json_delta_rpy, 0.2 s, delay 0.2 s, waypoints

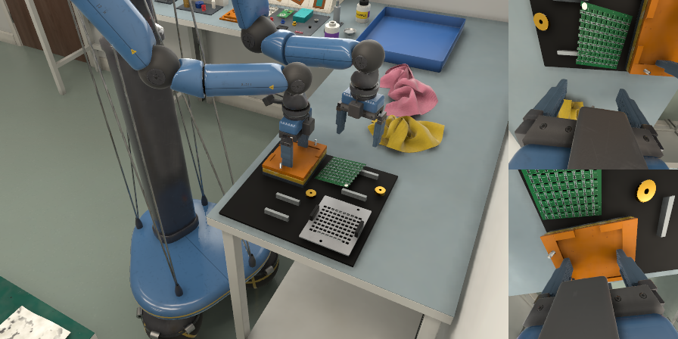R 383 164 53, 0 0 -100, 35 -94 -1, 84. L 477 303 93, 0 0 -100, -97 -23 0, 94. Base. Camera 1072 -511 822, -60 46 -65, 64 77 -5

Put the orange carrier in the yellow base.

{"right": {"position": {"x": 0.2, "y": 0.1, "z": -2.6}, "rotation": {"roll": -0.4, "pitch": -0.1, "yaw": -0.4}, "grip": 0.80}, "left": {"position": {"x": -0.2, "y": 0.0, "z": 0.8}, "rotation": {"roll": -0.1, "pitch": 0.3, "yaw": 0.5}}, "base": {"forward": 0.2, "left": -0.5, "turn_left": 0.0}}
